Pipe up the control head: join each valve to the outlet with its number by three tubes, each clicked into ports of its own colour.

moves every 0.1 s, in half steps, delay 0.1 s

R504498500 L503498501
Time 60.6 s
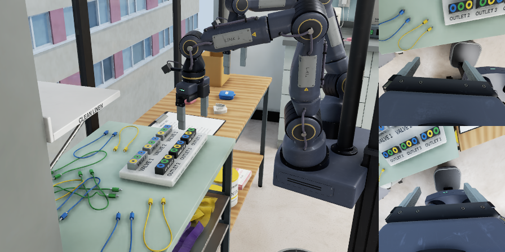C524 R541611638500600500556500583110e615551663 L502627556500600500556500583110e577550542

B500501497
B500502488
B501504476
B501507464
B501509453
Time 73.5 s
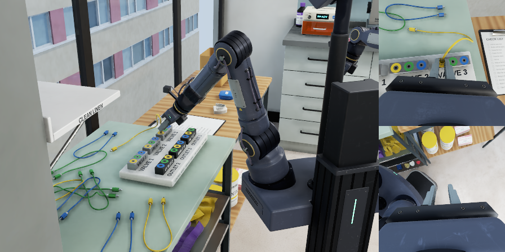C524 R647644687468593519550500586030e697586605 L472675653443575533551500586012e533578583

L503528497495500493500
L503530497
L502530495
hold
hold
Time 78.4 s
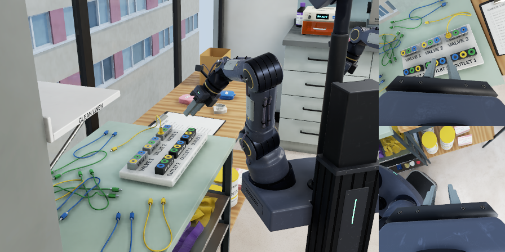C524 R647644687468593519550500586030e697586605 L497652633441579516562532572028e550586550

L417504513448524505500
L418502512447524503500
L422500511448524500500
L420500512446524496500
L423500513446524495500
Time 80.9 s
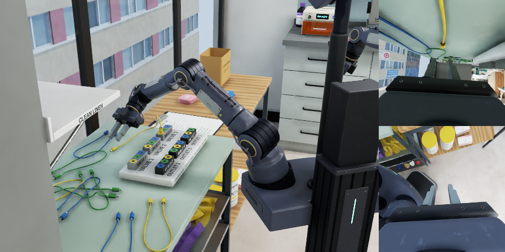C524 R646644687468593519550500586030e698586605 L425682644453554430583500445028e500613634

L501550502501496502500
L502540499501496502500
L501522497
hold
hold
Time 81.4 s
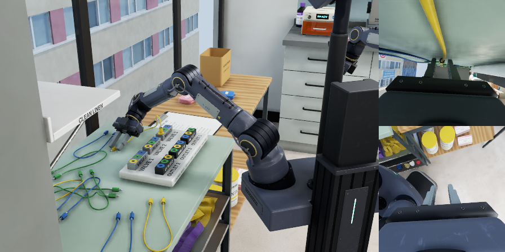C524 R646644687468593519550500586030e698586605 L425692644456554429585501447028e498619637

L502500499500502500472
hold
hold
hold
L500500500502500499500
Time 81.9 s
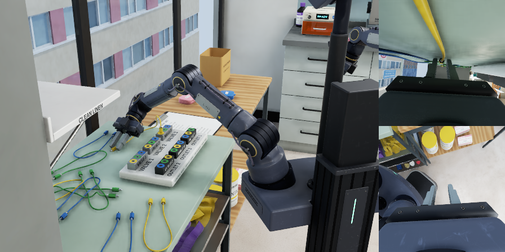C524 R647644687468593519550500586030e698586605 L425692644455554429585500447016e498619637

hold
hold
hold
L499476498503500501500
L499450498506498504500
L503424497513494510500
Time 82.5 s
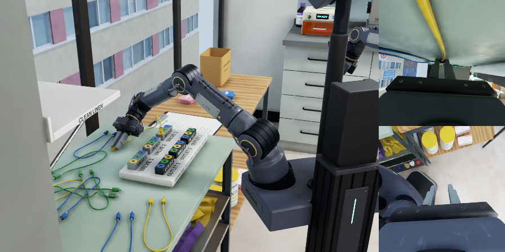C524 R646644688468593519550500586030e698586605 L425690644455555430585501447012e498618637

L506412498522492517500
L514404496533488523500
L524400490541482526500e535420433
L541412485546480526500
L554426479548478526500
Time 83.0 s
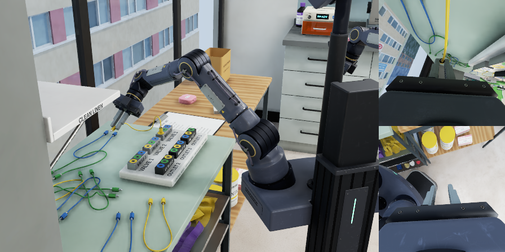C524 R646644687468593519550500586030e698586605 L428667643451563440587528459012e506601625

L564444477547478524500
L572454474548476521500
L576466470551472518500
L577476472553472517500
L577482472552472515500
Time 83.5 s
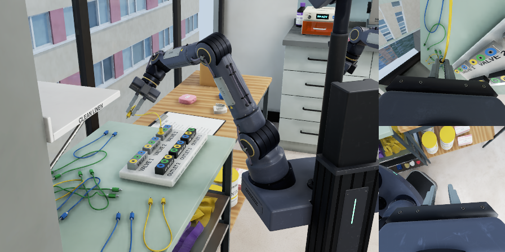C524 R646644687468593519550500586030e697586605 L445652637447575461582557499012e521583601

L579484471550470511500
L577488472551470507500
L579492471552468506500
L583498470552468504500
L584504472551468503500
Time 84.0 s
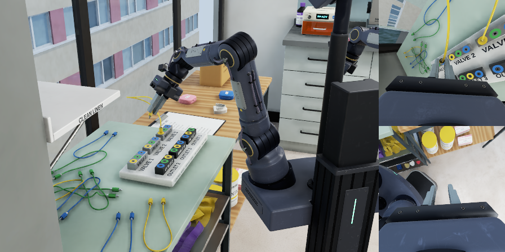C524 R647644687468593519550500586030e697586605 L467649630445582485569554548012e538578574

L585514471551468498500
L585524471550470494500
L583540470547472493500
L572554474543472493500
L537566489536476492500
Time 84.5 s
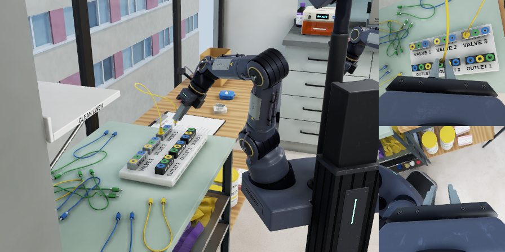C524 R647644687468593519550500586030e697586605 L490654622447584509549522584012e556586550

L497570503529482492500
L474558511517490493500
L468538511
L477518507
L490506502
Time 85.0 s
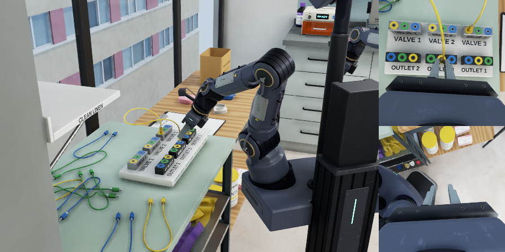C524 R647644687468593519550500586030e697586605 L490670622450584520537500593012e558584553

L497500499501500502500
hold
L500500500
hold
hold
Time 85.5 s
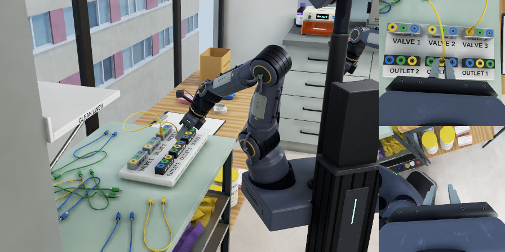C524 R647644687468593519550500586030e697586605 L489671622449584520537500593012e557583554

hold
hold
L498500501
hold
hold
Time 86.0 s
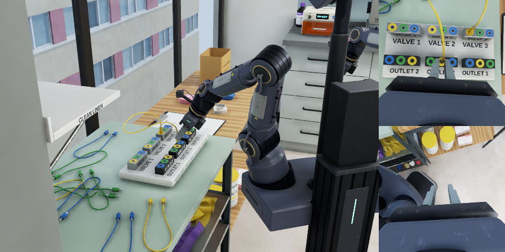C524 R647644687468593519550500586030e697586605 L489671623449584520537500593012e557583555

hold
hold
hold
hold
hold
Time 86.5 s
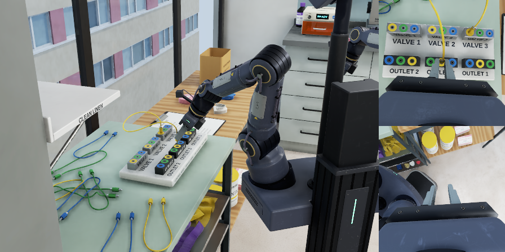C524 R647644687468593519550500586030e697586605 L489671623449584520537500593012e557583555

L502506499
L502510499
L500510500
L500510500
L500510500
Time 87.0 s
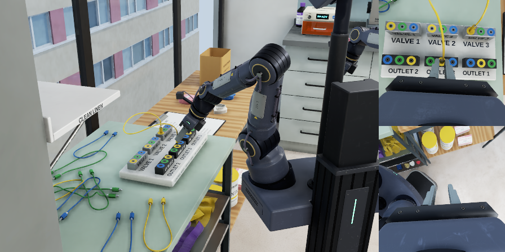C524 R647644687468593519550500586030e697586605 L489673623449584520537500593012e556582556

L500510500
L502514499499502498500
L501518497498502496500
L501522497
L503524497498498494500
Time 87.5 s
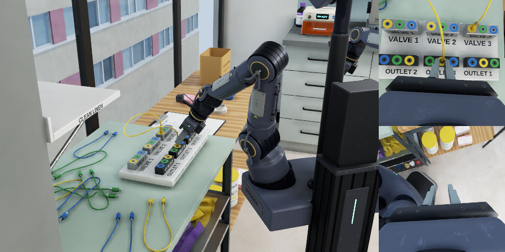C524 R647644687468593519550500586030e697586605 L489675623450584521538500593012e555581558

L503528497497498493500
L503530497
L503526497495500493500
hold
hold
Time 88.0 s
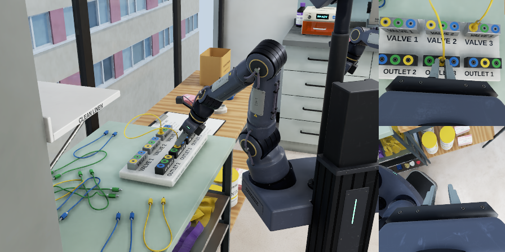C524 R647644687468593519550500586030e697586605 L489677623450584520537500593012e554580560

L503516497498500494500
L503508497498500496500
L503504497
L501500497499500498500
L501498497
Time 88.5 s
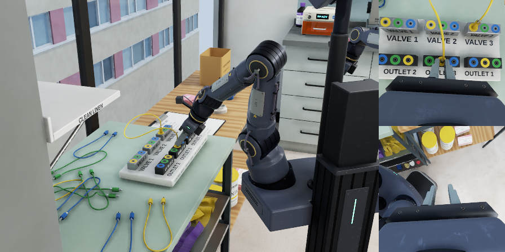C524 R647644687468593519550500586030e697586605 L489677623450584520538500593012e554581559

hold
hold
L501498497498500501510
L501498497498500501509
hold
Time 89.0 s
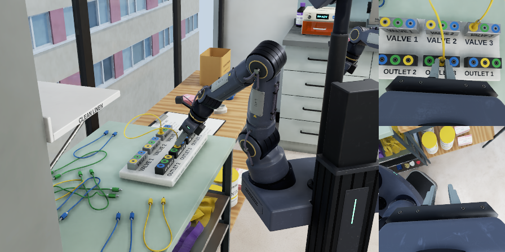C524 R647644687468593519550500586030e697586605 L489677623450584520538500593012e554581559

hold
hold
L502498499
L511492495
L528480488499498498500
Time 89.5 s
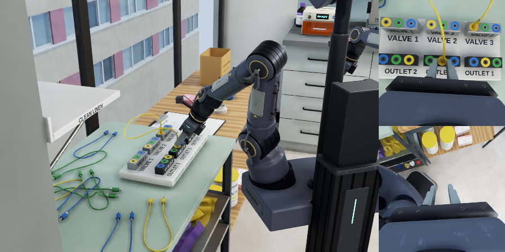C524 R647644687468593519550500586030e697586605 L489676622450584520538500593021e555581559

L541466485501498497500
L548454484506496498500
L533446495513492495500
L502442514518486492500
L466448534525480487500
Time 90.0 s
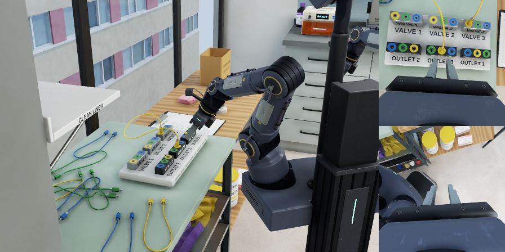C524 R647644687468593519550500586030e697586605 L499666619451585522534495594021e565590544

L439460547530476483500
L425468555533474480512
L422474557534472477500
L423480554536470476500
L422484552537468474500
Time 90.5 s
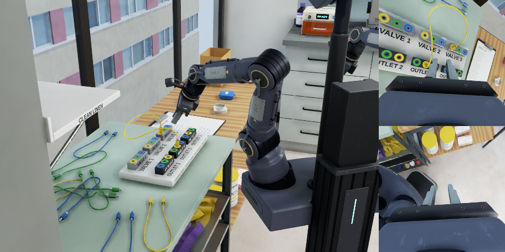C524 R647644687468593519550500586030e697586605 L483656632459584535509465593022e553584552

L426488551538468471500
L428492550537468469500
L431496548534470466500
L429498549533470465500
L429500549532470463500
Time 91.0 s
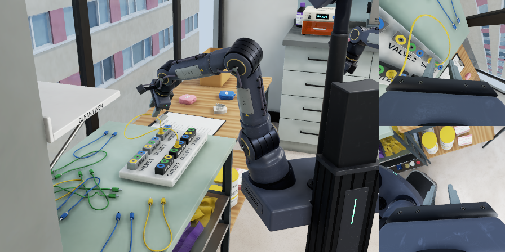C524 R647644687468593519550500586030e697586605 L463653646470580552469440574033e537580568

L432498550530470462500
L430496551530472462500
L428498552529472460500
L427504552530472457500
L428512552527474456500
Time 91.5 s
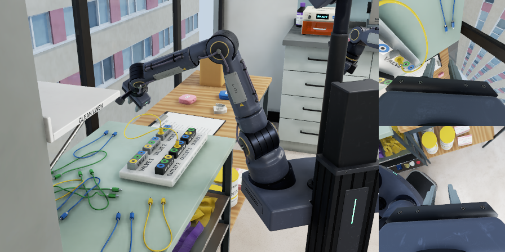C524 R647644687468593519550500586030e698586605 L443653660482573566430443544033e524581603

L429522549525476455500
L429534549525478455500
L434548545521480457500
L438562543519480457500
L446570538516482461500
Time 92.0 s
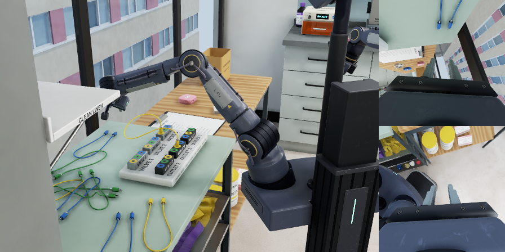C524 R646644687468593519550500586030e697586605 L424661673495562579405472516033e501603622

L455574532513486464500
L462566524511490474500
L473550518506494484500
L485528511
L494510507502498499500
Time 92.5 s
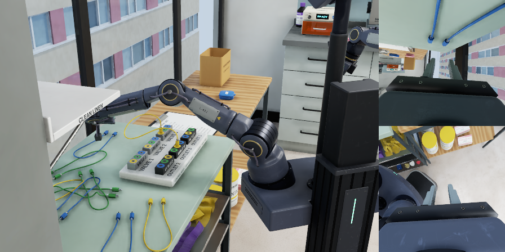C524 R646644687468593519550500586030e698586605 L412680682503554584400500504033e485629623

L498502501
hold
hold
hold
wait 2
L504494498
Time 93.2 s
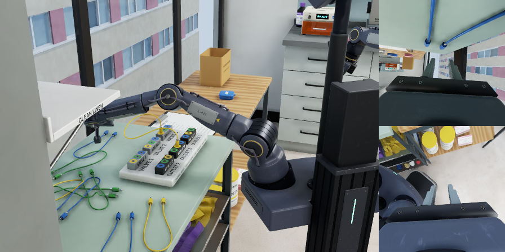C524 R646644687468593519550500586030e697586605 L411682682503553585400500503033e484631623

hold
L504496498
hold
hold
L502520499
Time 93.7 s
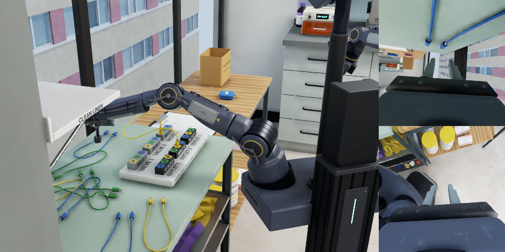C524 R646644687468593519550500586030e697586605 L411681682503553585400500503033e484630623

L502542499498502501500
L502550499
L502540499501502502500
L502520499
hold
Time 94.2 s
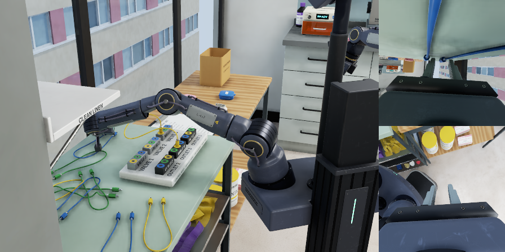C524 R646644687468593519550500586030e697586605 L411692683504553585400500505033e483636623

L502498499500500500500
L502498499500500500467
hold
hold
hold
hold
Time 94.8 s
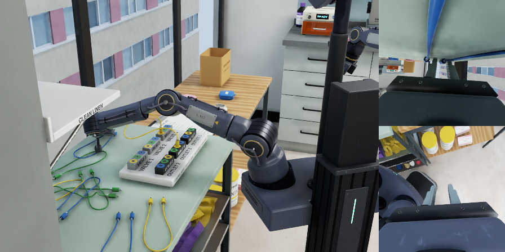C524 R646644687468593519550500586030e697586605 L411692683504553585400500505017e483636623

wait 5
L501498497
hold
hold
L501476497e505492507
L501452497498502505500
L504428498497504519500
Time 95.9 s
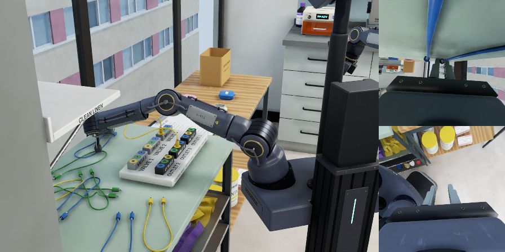C524 R646644687468593519550500586030e697586605 L411690682504553585400500504011e483636624

L505418496493506531500
L506408489490510543500
L509410481486514549500
L512410478483516553500
L513418473480516552500
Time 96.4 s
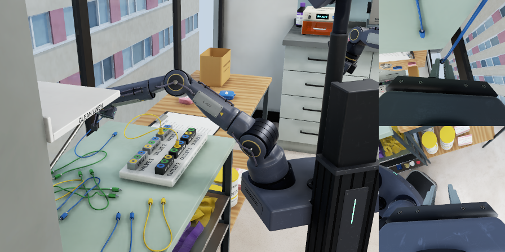C524 R646644687468593519550500586030e697586605 L412669680492559580406469513011e492616625

L514422470479516552500e557432496
L515430468478518550500e558438493
L516430465474520552500e557440487
L515432463471520551500
L517436463470520547500
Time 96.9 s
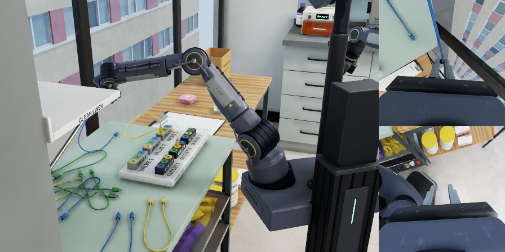C524 R646644688468593519550500586030e697586605 L415648672473566570435434538011e508597622

L517436463468520548500
L515436463467522546500
L516436465464522543500
L517434463461522542500
L517434463460520540500
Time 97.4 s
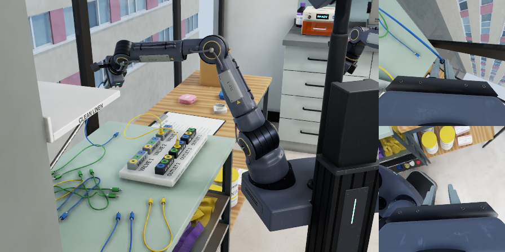C524 R646644687468593519550500586030e697586605 L419631663456570556477431568011e522585614

L516432461460520538500e542476472
L516432461456522536500
L517428458456522534500
L518424456455520532500
L520420455456518529500
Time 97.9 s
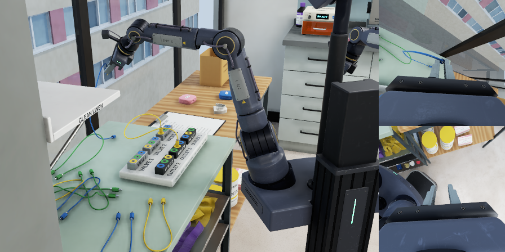C524 R646644687468593519550500586030e697586605 L423613652440570539514461591011e532579605

L520418455459518526500e525490477
L518424456466514518500e520494485
L518432460475508513500
L517442467486504508500
L513454475
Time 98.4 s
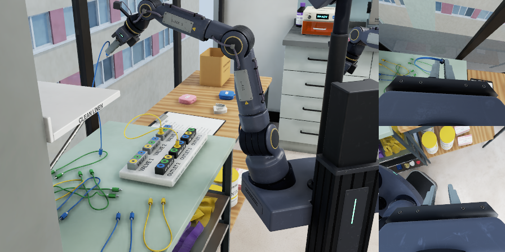C524 R646644687468593519550500586030e697586605 L428593640431568525532498595011e538576599

L506472484
hold
L501498497
L502498499
hold
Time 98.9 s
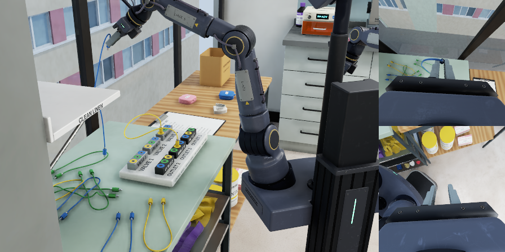C524 R646644687468593519550500586030e697586605 L430587637430567524532500595011e539576598

hold
hold
hold
hold
hold
